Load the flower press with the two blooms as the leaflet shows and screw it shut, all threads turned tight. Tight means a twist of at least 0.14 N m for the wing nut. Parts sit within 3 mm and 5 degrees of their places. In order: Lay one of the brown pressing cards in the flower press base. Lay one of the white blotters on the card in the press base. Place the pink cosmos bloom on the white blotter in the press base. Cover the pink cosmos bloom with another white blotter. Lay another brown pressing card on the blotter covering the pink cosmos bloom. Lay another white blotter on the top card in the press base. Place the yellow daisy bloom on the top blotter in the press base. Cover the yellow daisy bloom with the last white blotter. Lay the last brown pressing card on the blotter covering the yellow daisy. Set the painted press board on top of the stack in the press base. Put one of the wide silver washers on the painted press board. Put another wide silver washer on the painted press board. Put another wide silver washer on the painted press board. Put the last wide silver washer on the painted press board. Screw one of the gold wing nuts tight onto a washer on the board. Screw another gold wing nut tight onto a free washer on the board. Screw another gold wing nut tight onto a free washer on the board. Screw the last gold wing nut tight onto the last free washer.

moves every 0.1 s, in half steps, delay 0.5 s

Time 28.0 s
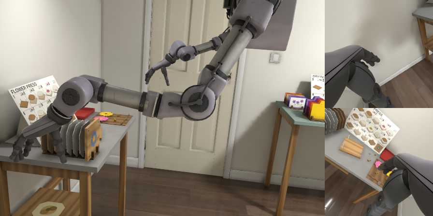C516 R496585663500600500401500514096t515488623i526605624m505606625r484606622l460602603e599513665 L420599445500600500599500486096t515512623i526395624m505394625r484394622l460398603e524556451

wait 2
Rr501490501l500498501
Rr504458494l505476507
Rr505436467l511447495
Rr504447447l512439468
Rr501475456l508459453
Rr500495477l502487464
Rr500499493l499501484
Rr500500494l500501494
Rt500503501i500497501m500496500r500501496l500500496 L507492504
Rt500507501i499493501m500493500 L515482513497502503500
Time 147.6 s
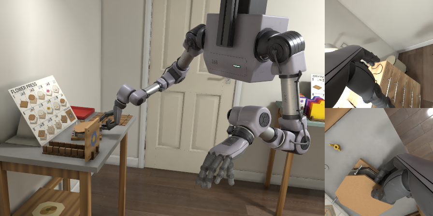C516 R425638631412545485544589510013t515533625i522561625m505561626r489540566l473538559e521573675 L543610444491596472584522549096t515512623i526395624m505394625r484394622l460398603e627602514

R508502502501500496500
hold
hold
hold
R506484502
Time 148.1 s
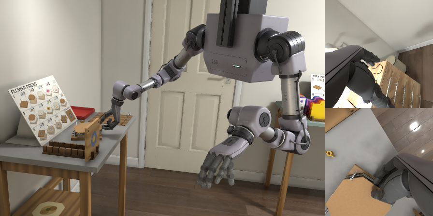C516 R427639631421560486559580510013t515533625i522561625m505561626r489540566l473538559e515570675 L543610444491596472584522549096t515512623i526395624m505394625r484394622l460398603e627602514

R510466503500502500500t500499499i500501500m500501499
R504450507497512503500t500495499i500504500m500504499
R495442509494522507500t500494500i501506500m500506500
R488446505484546512500
R476460504470576519500
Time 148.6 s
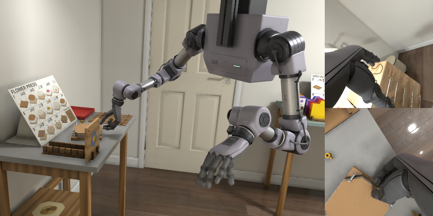C516 R428639631422561486560579511013t515533625i522561625m505561626r489540566l473538559e515570675 L543610444491596472584522549096t515512623i526395624m505394625r484394622l460398603e627602514

R473472501461596522500
R472478496456604525500
R476482483454604524500
R480484469452604524500
R488484447446604522500
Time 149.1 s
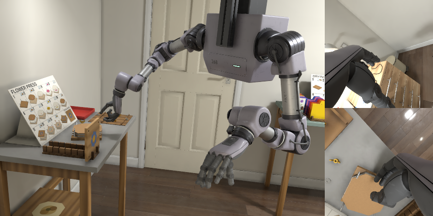C516 R428627633418557498557582496023t515528624i522566625m505566625r489540566l473538559e504544684 L543610445491596472584522549096t515512623i526395624m505394625r484394622l460398603e627602514

R495486428442602521500
R500482404439600518500
R502476382434600515500
R503464364433596510500
R505454356431594508500
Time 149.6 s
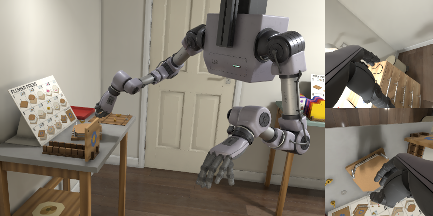C516 R422621631433552554497570429024t515527625i522567625m505567625r489540566l473538559e512567676 L543610444491596472584522549096t515512623i526395624m505394625r484394622l460398603e626602514

R507450357434588506500
R507452363436586505500
R509466378441580502500
R511482395443574503500
R509508432455558504500
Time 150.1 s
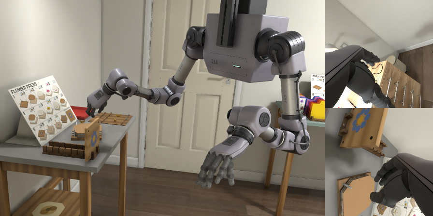C516 R423616607475577558431528434025t515527625i522567625m505567625r489540566l473538559e514596637 L543610444491595472584522549096t515512623i526395624m505394625r484394622l460398603e626602514

R506532471469544506500
R503534497482526503500
R501518504493512502500
hold
hold
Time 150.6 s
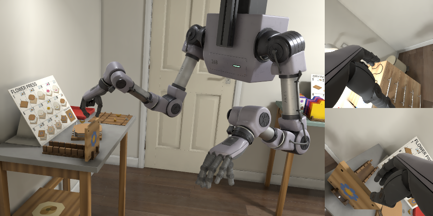C516 R427607570501599511400502498025t515527625i522567625m505567625r489540566l473538559e513599598 L543610444491595472584522549096t515512623i526395624m505394625r484394622l460398603e626602514

R501502498
R499512496500498500500
R498522493
R498528493
R498526493
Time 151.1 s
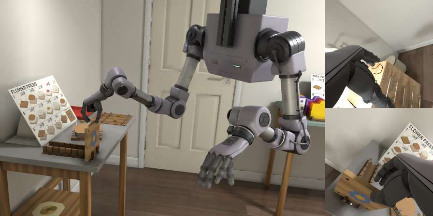C516 R427612568500600500401500515025t515527625i522567625m505567625r489540566l473538559e517600596 L543610444491596472584522549096t515512623i526395624m505394625r484394622l460398603e627602514

R499516496
R499506498
hold
hold
Rt500503500i500499500m500498500
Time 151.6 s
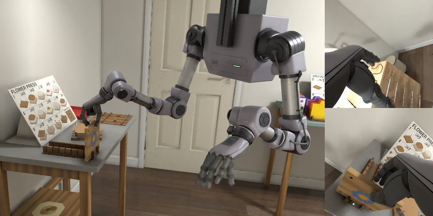C516 R427616567500600500401500514025t515527625i522567625m505567625r489540566l473538559e519600596 L543610444491596472584522549096t515512623i526395624m505394625r484394622l460398603e627602514

Rt500506500i500496500m500495500
Rt500506500m500495500
Rt500506500i500495500m500494500
Rt500505500i500495500m500494500
Rt500505500i500495500m500494500
Rt500500499i500495500m500494500
Rt500500499i500495500m500499499
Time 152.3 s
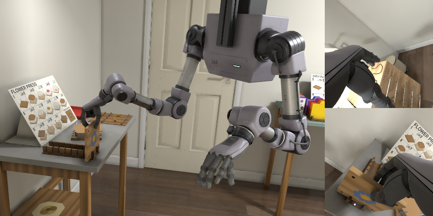C516 R427618566500600500401500514023t515528625i522566625m505566626r489540566l473538559e519600596 L543610444491596472584522549096t515512623i526395624m505394625r484394622l460398603e627602514

Rt500508498i500498499m500496498
Rt502522493i500494497m500492496r500500498l500500498
Rt503532488i499489495m500487494r500500497
Rt504533485i499485494m500484492l500500497
R500500500r500500497
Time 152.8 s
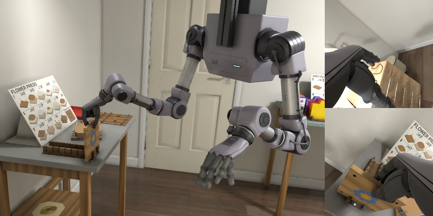C516 R427618566500600500401500514010t515534625i521559625m505558626r489540566l473538559e519600596 L543610444491596472584522549096t515512623i526395624m505394625r484394622l460398603e627602514

Rr500500497l500500498
Rm500484491l500500498
Rr500500497l500500498
hold
R500496500r500501497l500501498
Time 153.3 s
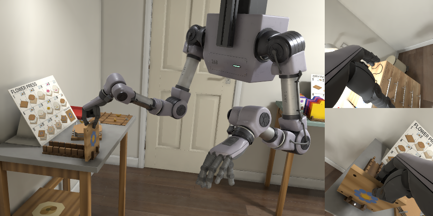C516 R427618566500600500401500514006t514537625i521558625m505558626r489540563l473538557e519600596 L543610444491596472584522549096t515512623i526395624m505394625r484394622l460398603e627602514

R500482500
R499462502
R499438510t505531486r500501498l500501498
R501420525
R504416545
R505420562500498500500
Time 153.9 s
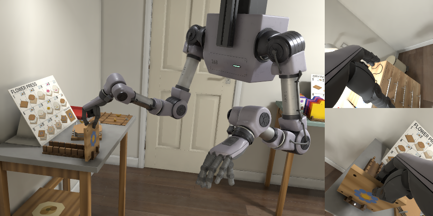C516 R427618566500600500401500514006t514537624i521558625m505557626r489540559l473538554e519600596 L543610444491596472584522549096t515512623i526395624m505394625r484394622l460398603e627602514

R503432578508490500500
R499444591520480502500
R495456598531470502500
R491470599536464504500
R489486597543456504500
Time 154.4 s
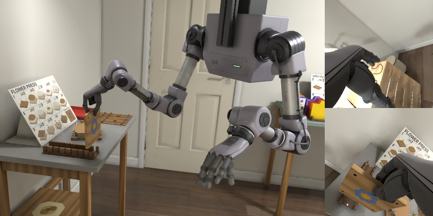C516 R427602571499600500401499514006t515537625i521558625m505557626r488542556l472540551e513598597 L543610444491596472584522549096t515512623i526395624m505394625r484394622l460398603e627602514

R486504587549452503500
R484528572555448505500
R482546557559444504500
R481556553565440504500
R481554553570438503500
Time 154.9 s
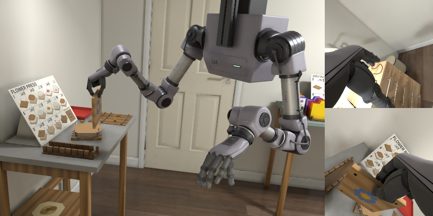C516 R427589595495598519400496493006t515537625i521558625m505557626r488542556l472540551e503594626 L543610444491596472584522549096t515512623i526395624m505394625r484394622l460398603e627602514

R485550552572436502500
R488550551577432501500
R491548547579430501500
R494544542579430499500
R499542533577430499500
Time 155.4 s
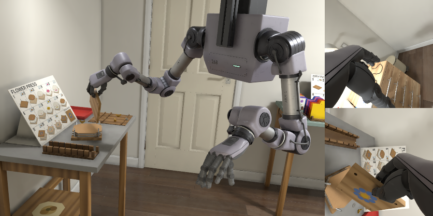C516 R422594613477581554412506452006t515537625i521558625m505557626r488542556l472540551e508587651 L543610444491596472585522549096t515512623i526395624m505394625r484394622l460398603e627602514

R503542528577430499500i499484493m500484492r500501500
R511544522577430499500
R516544517573432498500
R520542510567436498500
R523540506561438498500
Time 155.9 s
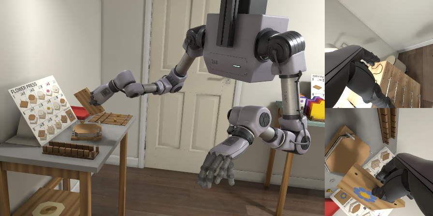C516 R417607628433532567455554429006t515537625i521558625m505557626r488542556l472540551e519583663 L543610444491596472585522549096t515512623i526395624m505394625r484394622l460398603e627602514

R528544504554442499500
R528548504548448499500
R523550500535460500500
R517546499523474500500
R509530498511486499500
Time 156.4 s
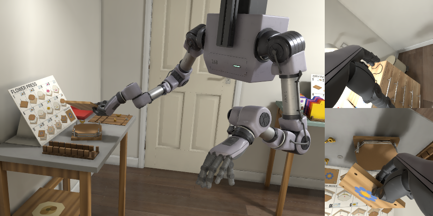C516 R419617631403501525491592463006t515536625i521557625m505557626r488543556l472540551e528576673 L543610444491596472585522549096t515512623i526395624m505394625r484394622l460398603e627602514

R502510501504496499500
hold
hold
R496502501502500499500
R491506504505500497500
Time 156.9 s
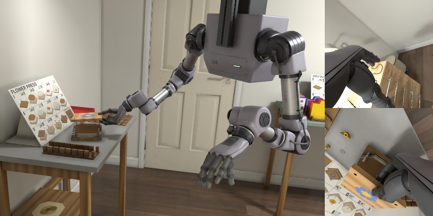C516 R425629630401500484500600498006t515536625i521557625m505557625r488543556l472540551e534575676 L543610444491596472584522549096t515512623i526395624m505394625r484394622l460398603e627602514

R486508504505500495500
R487508503505500495500
hold
R498502499
R500504500
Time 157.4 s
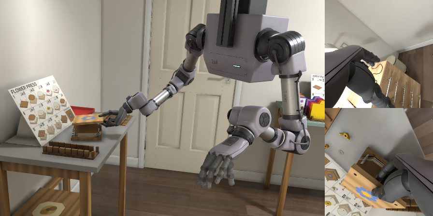C516 R425630630402501482501600501006t515536625i521557625m505556625r488543556l472540551e534575675 L543610444491596472585522549096t515512623i526395624m505394625r484394622l460398603e627602514

R500508500
R500512500
R500514500
R500516500
R500516500
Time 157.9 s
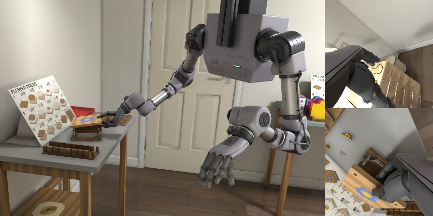C516 R423632631402505482504600505006t515536625i521557625m505556625r488543556l472540551e533577674 L543610444491596472584522549096t515512623i526395624m505394625r484394622l460398603e627602514

R498514499
R500512500t504532485i499485494m500486493
R500510500500500500500
Rt503525490i499489496m500491495
Rt501509497i500496498m500496498
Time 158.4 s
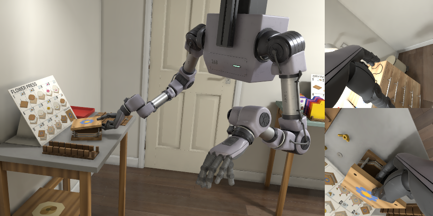C516 R423636631402505482504600505006t515536625i521557625m505556625r488543556l472540551e534580671 L543610444491596472584522549096t515512623i526395624m505394625r484394622l460398603e627602514

Rt500499500i500500499m500500499
Ri500501500m500501500
Rt500501500m500502500
R499504502t500501499i500502500m500503500
Rt500499499i500503500m500506500
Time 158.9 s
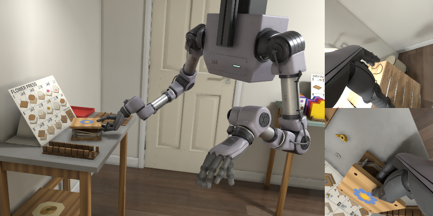C516 R423637631402505481504600505006t515535625i521557625m505555626r488543556l472540551e535581669 L543610444491596472584522549096t515512623i526395624m505394625r484394622l460398603e627602514

Rt500496499i501507500m500512500r500499503l500499502
Rt500496499i501507501m500515501r500499505l500499504
Rm500517502r500499505l500499505
Rt500500499i500501501m500519504r500499505l500499505
Rt500501500m500520505r500499505l500499504
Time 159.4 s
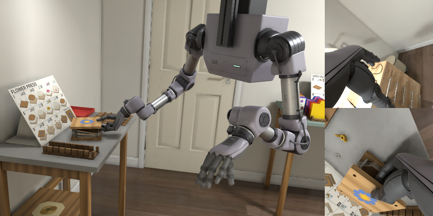C516 R423638631402505481504600505010t515531626i521558625m505554625r488543556l472540551e535581669 L543610444491596472584522549096t515512623i526395624m505394625r484394622l460398603e627602514

R499504502501500498500t500502500m500521505r500499504l500499503
R499502502500502492500m500522506r500499503
R504498501501504482500m500523506l500500501
R506496500501504473500m500522505
R508494500502502469500m500520504
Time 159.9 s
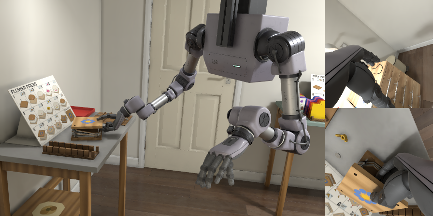C516 R423637631402505481504600505019t515527624i522565625m505556621r488542561l473538556e535581670 L543610445491596472585522549096t515512623i526395624m505394625r484394622l460398603e627602514

R508494500503502468500m500516503
R504492499503502468500m500508502
R502494499502502469500m500502501
R502498499503500474500i500500499m500497500
R500500500505500476500m500493500
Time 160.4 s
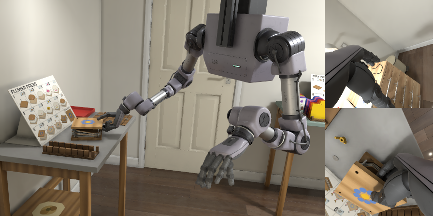C516 R423636631403517482516599505022t515529624i522565626m505567625r489540566l473538559e531577673 L543610444491596472584522549096t515512623i526395624m505394625r484394622l460398603e627602514

R500502500504500478500m500490499
R498502499502500484500m500489498
R502504501501500488500
R504506501503500490500
R504506501502500492500m500498499
